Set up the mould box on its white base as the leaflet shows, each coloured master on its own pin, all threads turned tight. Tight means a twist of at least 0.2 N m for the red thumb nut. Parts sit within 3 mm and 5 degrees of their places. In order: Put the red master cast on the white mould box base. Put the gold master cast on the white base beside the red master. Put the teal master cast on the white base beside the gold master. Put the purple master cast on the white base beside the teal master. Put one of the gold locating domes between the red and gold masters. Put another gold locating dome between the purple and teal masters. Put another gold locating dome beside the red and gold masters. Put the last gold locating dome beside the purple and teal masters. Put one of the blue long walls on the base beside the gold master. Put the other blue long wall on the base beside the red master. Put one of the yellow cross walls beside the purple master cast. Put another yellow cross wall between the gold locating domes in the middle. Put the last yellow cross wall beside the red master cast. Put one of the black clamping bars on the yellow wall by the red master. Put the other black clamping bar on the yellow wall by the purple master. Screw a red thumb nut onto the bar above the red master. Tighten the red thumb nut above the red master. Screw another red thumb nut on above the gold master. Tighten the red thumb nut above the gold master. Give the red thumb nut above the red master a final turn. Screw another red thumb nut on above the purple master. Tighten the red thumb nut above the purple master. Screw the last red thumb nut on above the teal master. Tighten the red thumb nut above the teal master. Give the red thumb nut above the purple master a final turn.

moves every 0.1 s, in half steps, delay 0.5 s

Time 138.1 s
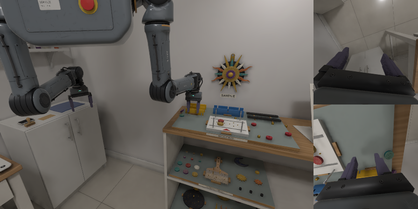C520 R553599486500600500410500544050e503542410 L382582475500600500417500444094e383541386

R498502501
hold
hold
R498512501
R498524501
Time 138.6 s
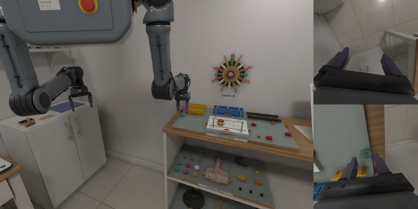C520 R539603499500600500410500544050e504541415 L382582475500600500417500444094e383541386

R497530499498500501500
R499530498
R500524500
R500516500
R500508500
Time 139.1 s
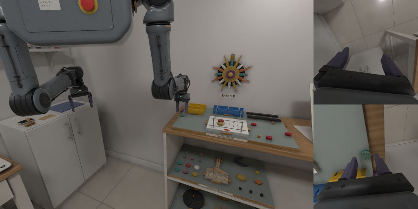C520 R539605499500600500410500544050e504541416 L382582475500600500417500444094e383541386

hold
hold
R500500500500500500460
R500500500500500500460
R500500500500500500460
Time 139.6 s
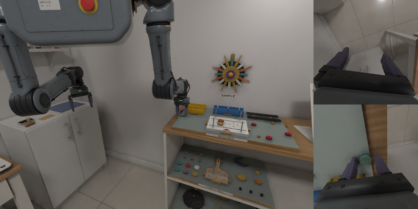C520 R539612499499600499410500544050e505541417 L382582475500600500417500444094e383541386

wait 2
R500500500500500500460
R500500500500500500490
R500500500500500500490
R502498499500500500490
R502484496
R509470492
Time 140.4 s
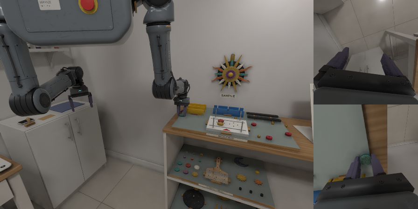C520 R539612499499600500410500544033e505541417 L382582475500600500417500444094e383541386

R531464474
R555466456
R572478441
R579494437
R581500436
R582500435
R582500435
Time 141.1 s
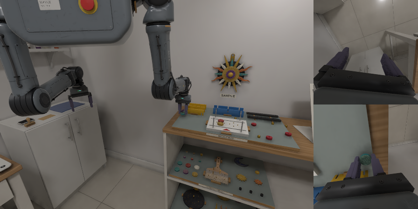C520 R542606496500600500410500544032e504541415 L382582475500600500417500444094e383541386

R581500436
R581500436
R582500435
R582498435
R581498436
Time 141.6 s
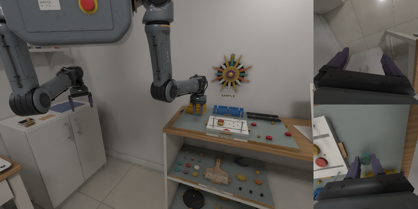C520 R563603479499600500410499544032e504542411 L382582475500600500417500444094e383541386

R579500437
R574500440
R557500455
R535500472
R515500486
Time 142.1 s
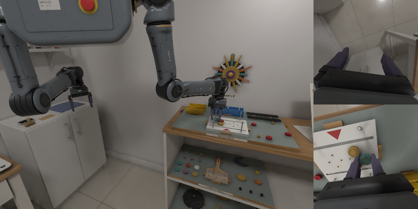C520 R586603460499600500410499544032e511541411 L382582475500600500417500444094e383541386

hold
hold
hold
R500510500
R500520500501500497500
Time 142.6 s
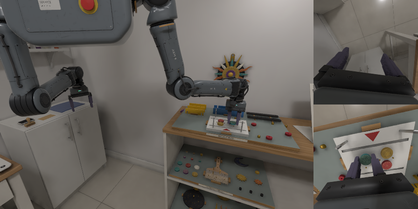C520 R603603446499600500410499544032e521539411 L382582475500600500417500444094e383541386

R501520502
R500516500
R500510500
hold
hold
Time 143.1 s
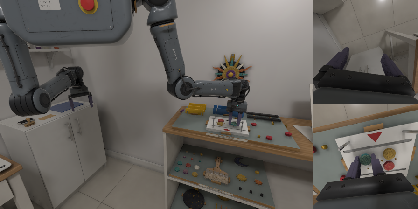C520 R603605446500600500410500544032e521539411 L382582475500600500417500444094e383541386

R500500500
hold
hold
hold
R500500500500500500510
R500500500500500500508
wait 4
R500494500
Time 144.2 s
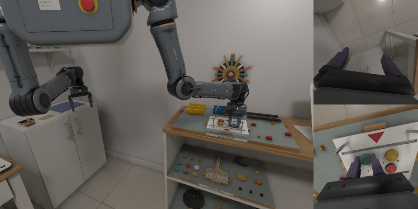C520 R603608446501600500410501544032e522539410 L382582475500600500417500444094e383541386

R498480501
R494462506498492501500
R483440519495476503500
R470430536491464505510
R456442554489458504500
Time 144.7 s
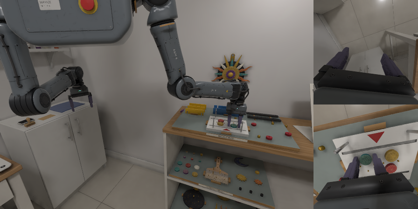C520 R603607446501600500410501544040e522539410 L382582475500600500417500444094e383541386

R443466569488456503500
R437486575489458502500
R436496576489462502500
R437500577491462501500
R438500579491462501500
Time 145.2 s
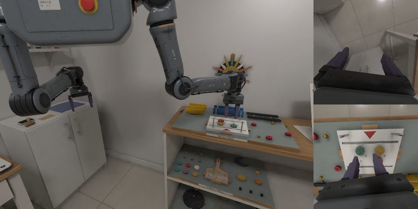C520 R598593451499600495403500525040e520539413 L382582475500600500417500444094e383541386

R439500578491462501500
R439500578492462498500
R438500576492462498500
R438500576492462498500
R439500578492464498500
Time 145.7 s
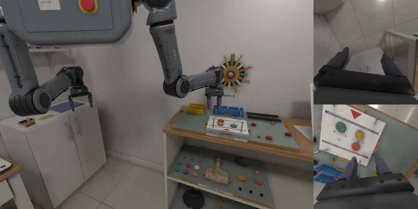C520 R581590472502599485401500486050e518539417 L382582475500600500417500444094e383541386

R440506580492462495500
R442516579492460495500
R443526576492462495500
R444536575494462494500
R446546569494462494500
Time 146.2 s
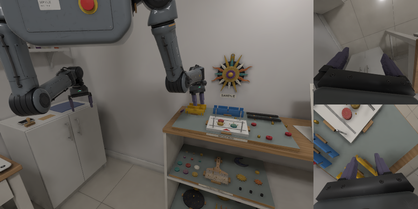C520 R564590494511597478413499451050e520537425 L382582475500600500417500444094e383541386

R448550566495464496500
R458544558497468495500
R470532543500476496500
R483520526501486497500
R493508511
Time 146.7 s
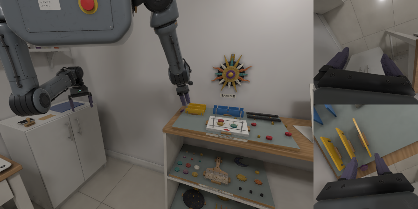C520 R549597516525594477437498423050e524529441 L382582475500600500417500444094e383541386

hold
hold
hold
R502510496501498497500
R506520494501498495500
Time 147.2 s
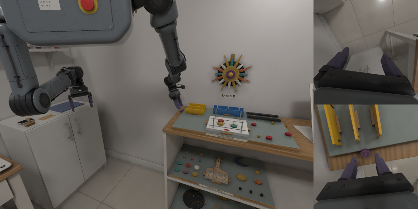C520 R541607528534592481455498410050e522520457 L382582475500600500417500444094e383541386

R509526492501498495500
R509526495502498496500
R508520498
R505514497502500499460
R503506498500500500460
R502502499500500500460
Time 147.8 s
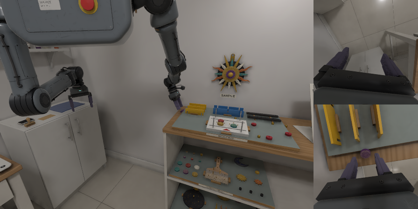C520 R541609527536592482456500410050e522520457 L382582475500600500417500444094e383541386

hold
R500500500500500500461
hold
R499498498
R497484499501504502500
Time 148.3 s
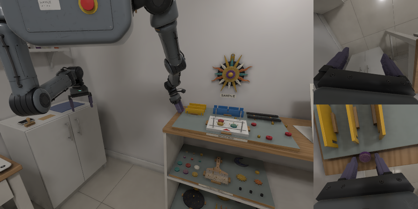C520 R543614526538591483457501410050e521519458 L382582475500600500417500444094e383541386

R497464499502508503500
R497434499502520508500
R501410495505532513500
R517410481509540515500
R535426458511544514500
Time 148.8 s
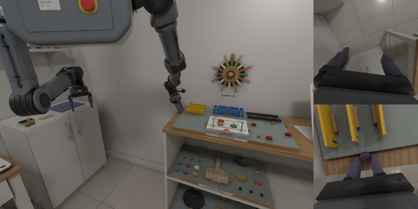C520 R543613526538591484457502410032e522519457 L382582475500600500417500444094e383541386

R554456438511544514500
R565484426510540513500
R572498422511538510500
R573502424512538509500
R573502424514536508500
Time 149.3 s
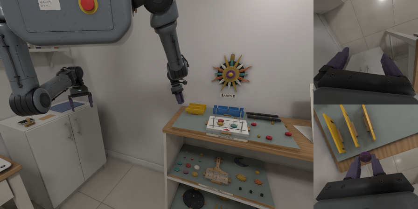C520 R543595525525595482438502422032e523526448 L382582475500600500417500444094e383541386

R572500425513536506500
R572500425514536503500
R573500427514536503500
R574502426514536503500
R574500428515534502500
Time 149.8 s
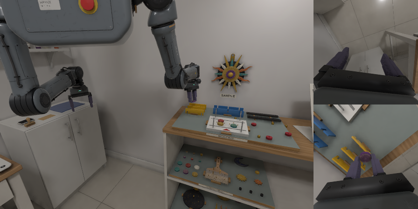C520 R561589505507599487412501452032e519535432 L382582475500600500417500444094e383541386

R575498427516534500500
R575500427516536500500
R575504427516536500500
R575510430515538498500
R563534442516542495500
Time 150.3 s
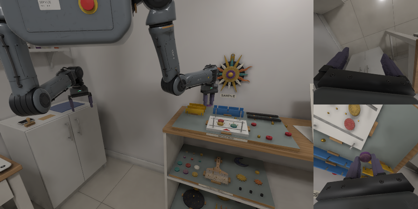C520 R581589484500600500401500485032e516538424 L382582475500600500417500444094e383541386

R549558457518542494500
R527560475513532495500
R510544494509518495500
R501524502503508498500
hold
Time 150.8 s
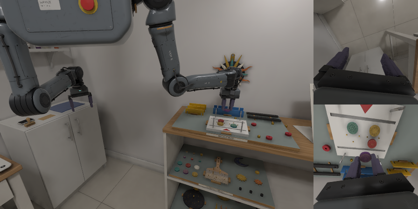C520 R602590463503599516402500520032e517538423 L382582475500600500417500444094e383541386

hold
hold
hold
hold
R501508502
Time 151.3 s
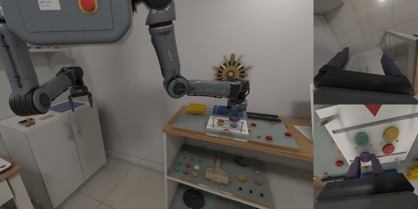C520 R609602457512596525410500543032e517539419 L382582475500600500417500444094e383541386

R500516500502502499500
R500516500
R498514501
R500512500
R498512501
hold
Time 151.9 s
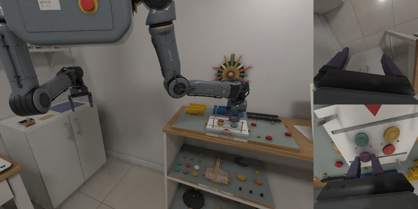C520 R609604457512596525410500543032e518539419 L382582475500600500417500444094e383541386

hold
R500500500
hold
hold
hold
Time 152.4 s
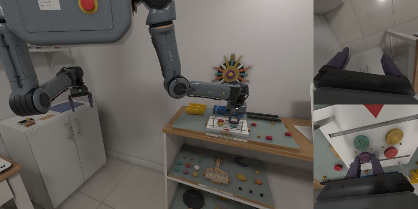C520 R609606457512596525410500544032e518539418 L382582475500600500417500444094e383541386

R500500500500500500510
R500500500500500500508
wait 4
R500496500
R500486500500496500500
R501482495496484500500
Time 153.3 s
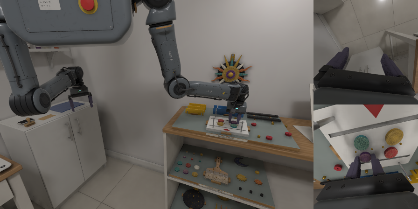C520 R609606457512596525410500544033e518539418 L382582475500600500417500444094e383541386

R508486474492458502500
R515492454489436502488
R520496444487426501500
R521500438485424502500
R523500437486424499500
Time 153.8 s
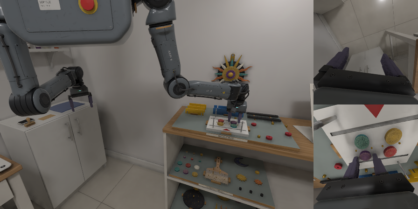C520 R609604457511596525409500542040e517539418 L382582475500600500417500444094e383541386

R523500437486424497500
R523502437487424494500
R525500441489424493500
R526500442490426492500
R524502451493436492500
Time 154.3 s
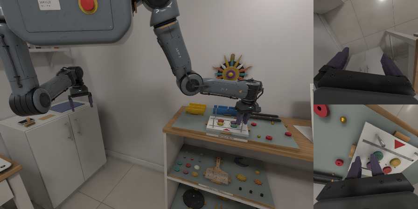C520 R613603443497599516402500479028e531535414 L382582475500600500417500444094e383541386

R515502466496454493500
R508502482498474497500
R503502493499490498500
hold
hold
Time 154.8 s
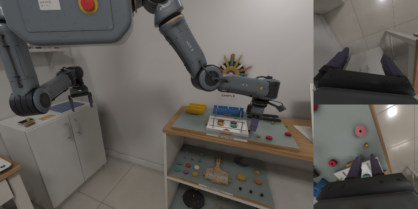C520 R620603426498600502441500419028e544529401 L382582475500600500417500444094e383541386

R499514498
R499526498
R499528498
R501524502
R501520502
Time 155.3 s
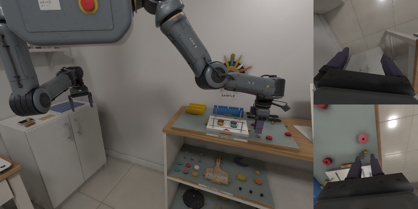C520 R622604423500600500456500410028e547527396 L382582475500600500417500444094e383541386

R500516500
hold
hold
R500500500500500500472
hold
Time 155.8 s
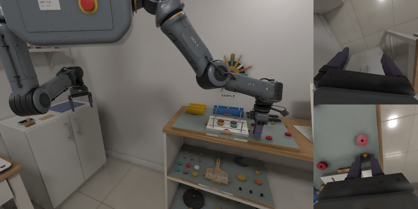C520 R621610423500600500456500410028e548526395 L382582475500600500417500444094e383541386

hold
hold
hold
hold
R500498500
R500482500e490506503
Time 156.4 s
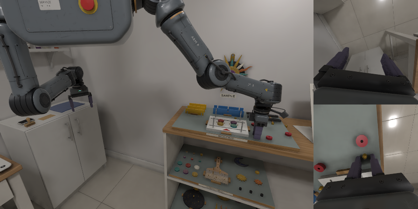C520 R621612422500600500456500410028e548526395 L382582475500600500417500444094e383541386

R500462500
R497436507
R489414513
R468422533e456530579
R445446552e429538603
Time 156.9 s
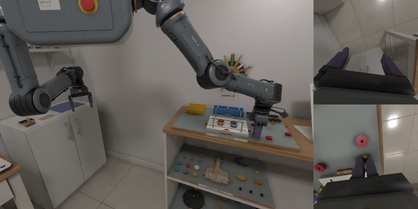C520 R621611422500600500456500410012e548526395 L382582475500600500417500444094e383541386

R426476567e417534587
R423494574e423526558
R424500576
R425500577
R423502578
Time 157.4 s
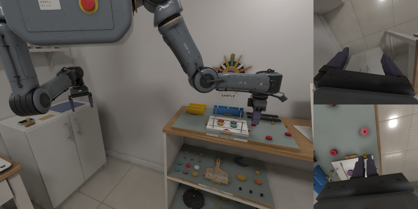C520 R617592428501600500456501410012e542531404 L382582475500600500417500444094e383541386

R426508575
R437532563
R451554550
R471556526
R489544509
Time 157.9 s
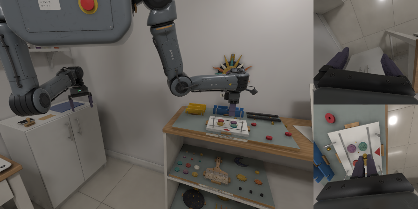C520 R596590448500600500456500410012e521537421 L382582475500600500417500444094e383541386

R500524500
R502508499
hold
hold
hold
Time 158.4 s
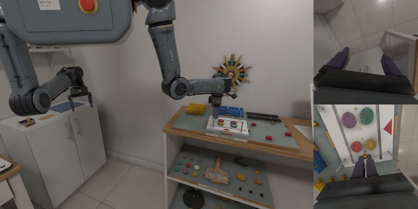C520 R583601462500600499456499410012e516540415 L382582475500600500417500444094e383541386

hold
R500508500
R500516500
R501516497
R499516498
R498514501
R500510500502498499500
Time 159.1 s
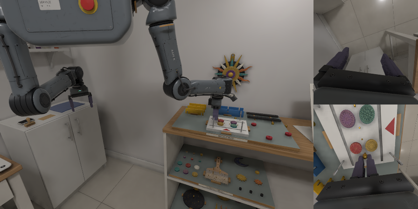C520 R583603462500600500456500410012e518540412 L382582475500600500417500444094e383541386

R502506499
R500502500500500500500
hold
hold
R500502500500500500510
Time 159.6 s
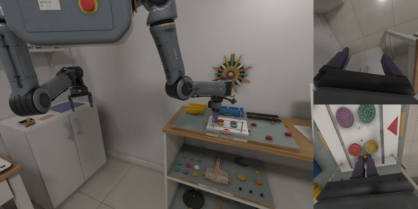C520 R583607462500600500456500410012e520539409 L382582475500600500417500444094e383541386

R500502500500500500506
hold
hold
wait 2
R500492500
R500480500
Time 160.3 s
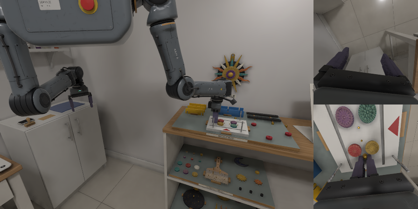C520 R583608462500600500456500410012e520539408 L382582475500600500417500444094e383541386

R500470500
R500468500
R500476500
hold
hold
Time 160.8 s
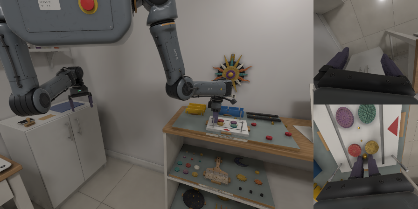C520 R583606462500600500456500410018e520539408 L382582475500600500417500444094e383541386

hold
hold
B499498500
B496491500
B492480500
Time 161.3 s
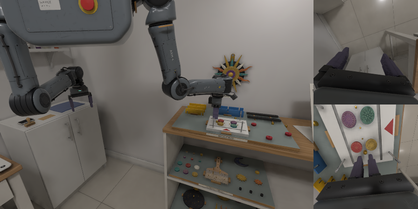C520 R583601461500600500456500410018e516540414 L382582475500600500417500444094e383541386

B487470500
B483461500
B480454500
B478448500
B476444500
B475441500
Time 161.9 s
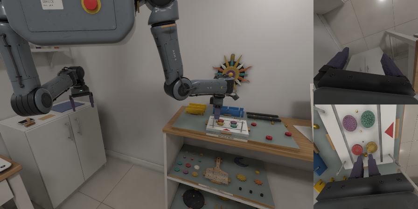C520 R586601460500600500456500410018e521540412 L385582474500600500417500444094e387541385

B475441500
B475442500
B476445500
B478449500
B481455500
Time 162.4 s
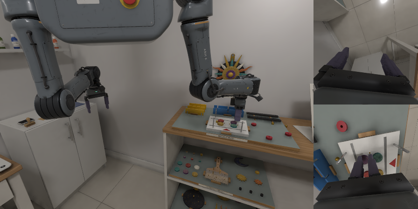C520 R618601450500600500456500410018e555540401 L417582463500600500417500444094e421541373

B484463500
B486473500
B489482500
B495492500
hold
